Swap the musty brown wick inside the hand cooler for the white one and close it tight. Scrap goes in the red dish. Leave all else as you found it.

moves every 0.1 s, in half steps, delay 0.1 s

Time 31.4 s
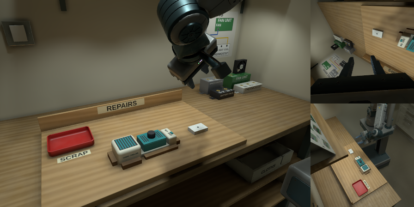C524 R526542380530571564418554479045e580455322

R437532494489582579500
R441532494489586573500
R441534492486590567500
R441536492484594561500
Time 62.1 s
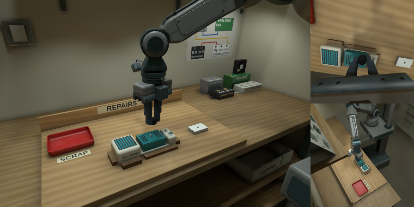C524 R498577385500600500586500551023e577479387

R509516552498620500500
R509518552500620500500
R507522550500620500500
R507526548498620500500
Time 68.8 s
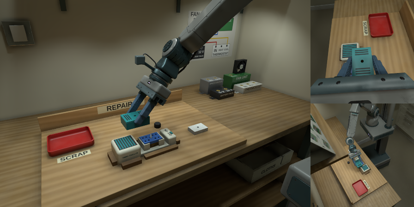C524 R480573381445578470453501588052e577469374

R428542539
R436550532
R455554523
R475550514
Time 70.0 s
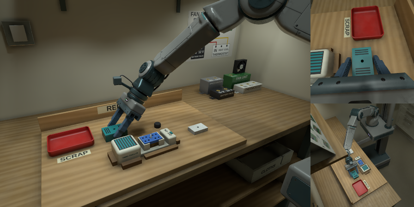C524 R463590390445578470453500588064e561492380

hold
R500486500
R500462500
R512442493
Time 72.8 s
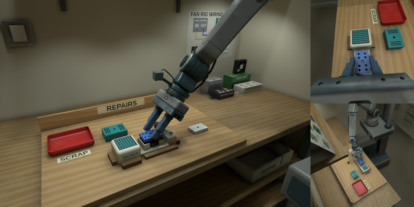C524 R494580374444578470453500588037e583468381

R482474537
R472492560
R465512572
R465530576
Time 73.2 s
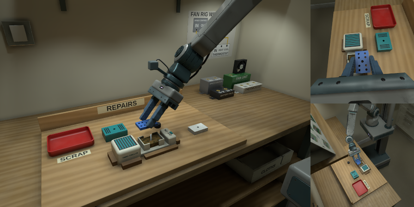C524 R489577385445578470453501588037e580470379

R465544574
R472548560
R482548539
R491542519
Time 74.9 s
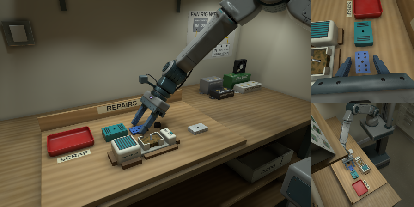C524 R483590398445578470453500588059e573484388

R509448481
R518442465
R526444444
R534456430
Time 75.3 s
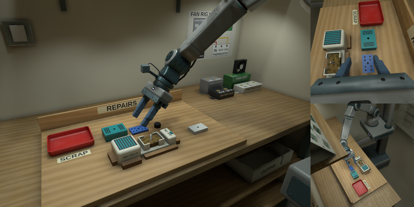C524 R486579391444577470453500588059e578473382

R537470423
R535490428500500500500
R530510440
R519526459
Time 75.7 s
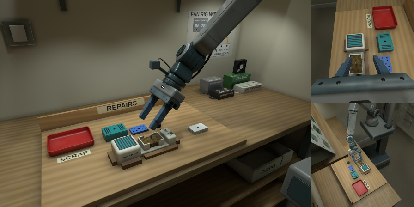C524 R494576376444578470453500588059e584466377

R509540481
R502546496
R500544500
R500532502
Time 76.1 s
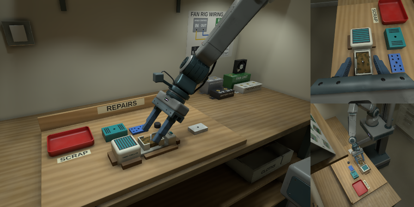C524 R495585374444578470453500588059e582471383

hold
R500504500
hold
R500500500
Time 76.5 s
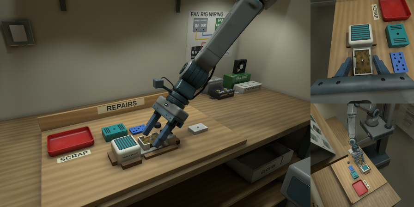C524 R495587374444578470453500588059e582472384

R500498500500500500476
R500498500
hold
R500500500500500500497
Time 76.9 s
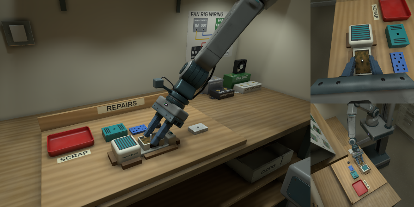C524 R495587374444578470453500588037e582472384

R500490500
R500472500
R502454500
R502444500
R484446503500502500500
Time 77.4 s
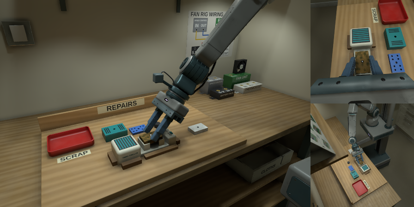C524 R495580374444578470453500588038e584466379

R452450505500506500500
R420462509500508500500
R398476511500512500500
R389492513500514500500
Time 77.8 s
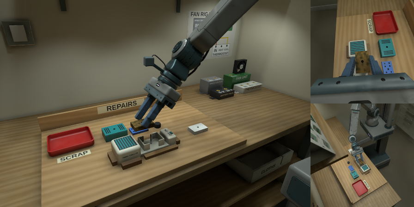C524 R483570375443578472457500590038e577467371

R387502515500516502500
R387508515500518502500
R389514515500518502500
R389522513502518502500
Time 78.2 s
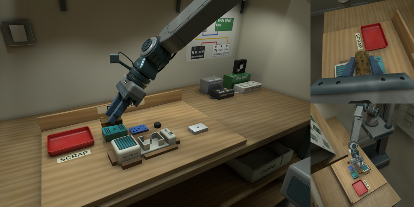C524 R459571378441578479467501594038e561479365

R391528515500516502500
R403538514500514502500
R425550513500512502500
R452552507
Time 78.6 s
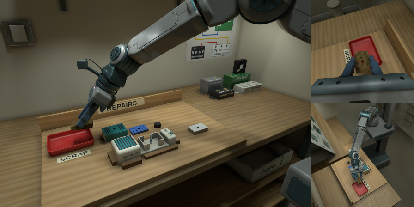C524 R439576381439578485476500597038e550495360

R480546503
R496538504500502500500
R500532504
R500526502
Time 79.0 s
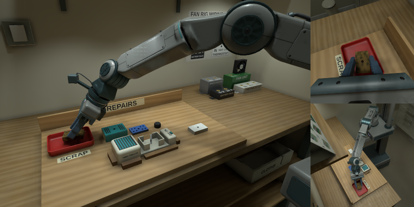C524 R433587382438578487479500598038e545508360

hold
hold
R502500500
hold
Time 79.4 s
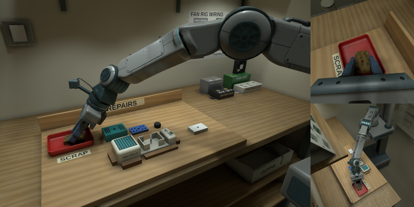C524 R433589382438578487480500598038e545509361

R502500500500500500514
hold
R500500500
hold
R500490500
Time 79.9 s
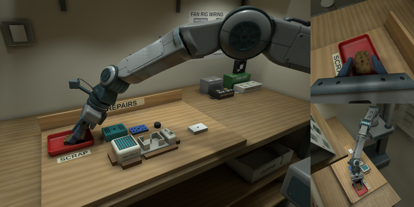C524 R433589382438578487480500598052e545509361

R500472500
R516454503500498500500
R541444507
R569446514500496500500
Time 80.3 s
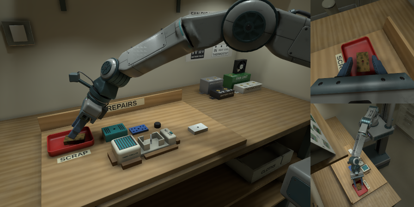C524 R437581382439578487479500598052e548500361

R591458516500494500500
R605472517500492498500
R611480517500490498500
R611486517502490498500
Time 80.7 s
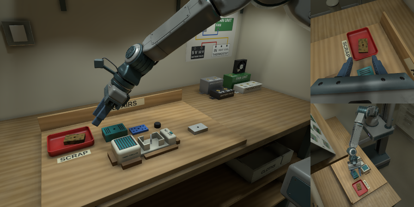C524 R458574386439578484474500597052e562481368

R611490519500490496500
R611494519500490496500
R613498519500490498500
R613500519500488498500
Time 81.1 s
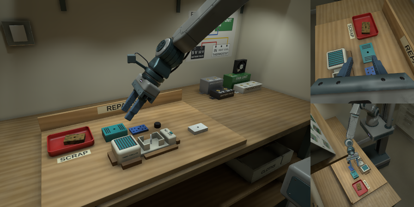C524 R478573389441579481468500595052e573471373

R613502519500488496500
R611506519500490496500
R611508519500490498500
R612512521500490498500
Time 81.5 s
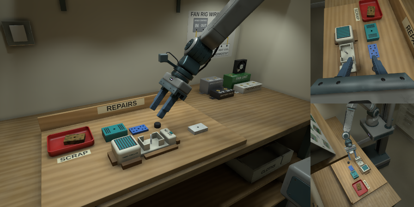C524 R505573393444579476460500592052e591462379

R612516521500490498500
R607524519500492498500
R605532517500494498500
R585538515500494498500
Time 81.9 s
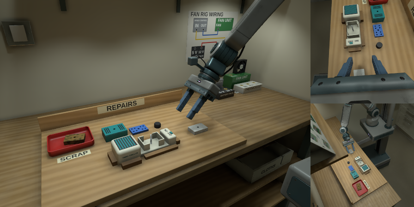C524 R528578397446580473455500589052e603460384

R555538508
R526530504500498498500
R510516501
hold
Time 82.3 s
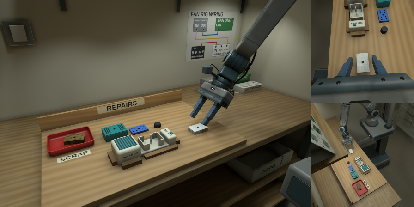C524 R536584398447580472454500589052e605462388

hold
hold
hold
R500512500500500500508
R498524500
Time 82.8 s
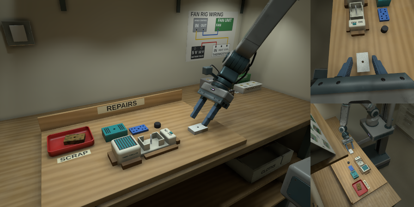C524 R536584398447580472454500589052e605462388

R498532500500498500500
R500528500
R502516498
R502506500
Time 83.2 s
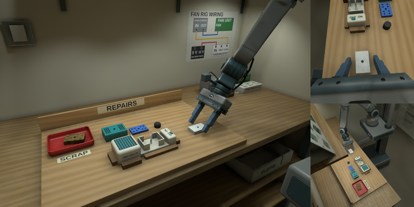C524 R535590398448580472453500588060e604466393

hold
hold
R500500500500500500476
hold
hold
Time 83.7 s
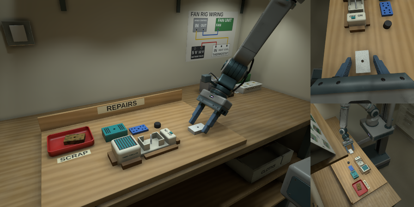C524 R536590398448580472453500588037e604467393

R500500500500500500497
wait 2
R500498500
R500492500
R498482498
R487460491
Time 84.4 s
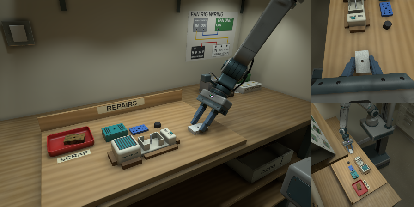C524 R535589398448580472453500588038e604465392

R471442482
R448440467
R431450458
R421462453
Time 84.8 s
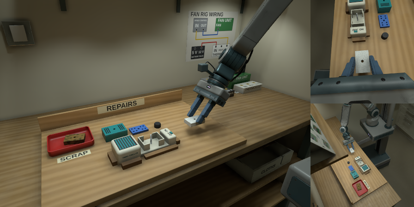C524 R528578393448581472453500588038e601459382

R417470449
R415478449
R415486449
R417496449
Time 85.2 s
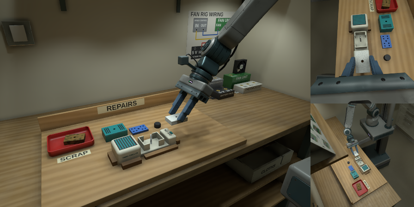C524 R512573384448581472453501588038e594459376

R421506453
R442516466
R467520480
R488514493
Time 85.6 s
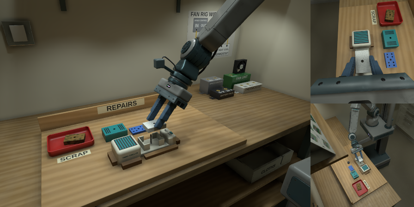C524 R495575374448581472453501588038e583463373

R498506498500500502500
hold
hold
hold
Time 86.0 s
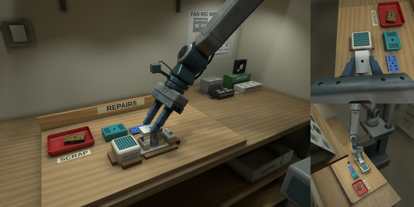C524 R495576374448580472453500588038e583464374

hold
R502504500
R502510502
R500520502
R500526500
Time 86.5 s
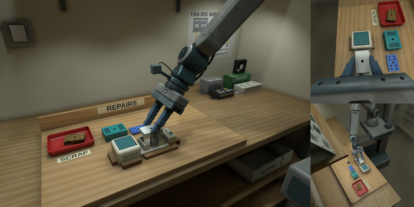C524 R495578374448580472453500588038e582465375

R500530498
R500530500
R500530502
R500528500
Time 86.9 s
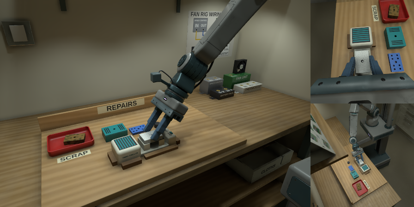C524 R495584374448580472453500588038e580470379

R502516500
hold
hold
R500500500
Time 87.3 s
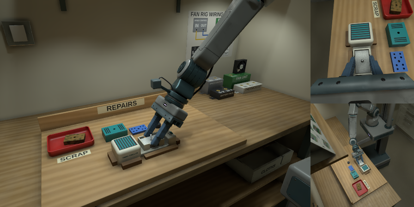C524 R495587374448580472453500588038e580471381

R500500500500500500522
hold
hold
R500500500
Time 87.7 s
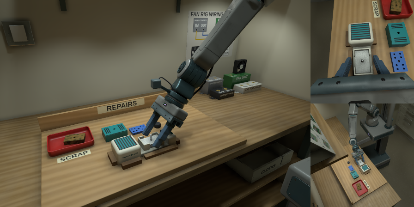C524 R495587374448580472453500588060e580471381

R500498500
R500486500
R500470500
R500458500
R498454504
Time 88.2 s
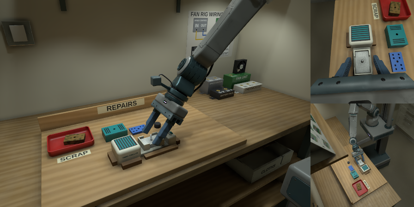C524 R495583374448580472453500588060e581467377

R490460525498500502500
R477470550
R466490570496500504500
R461508579496500506500
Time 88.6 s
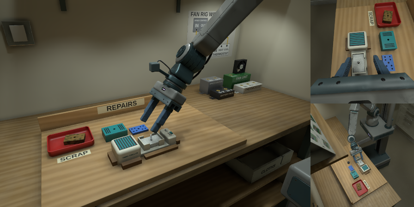C524 R491575381447579471453500588060e581468377

R465524582497502508500
R469532572
R477534548498500504500
R486530525498500504500
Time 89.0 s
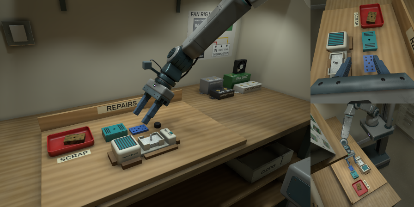C524 R484581397443577470453500588060e576478386

R497518510
hold
hold
hold
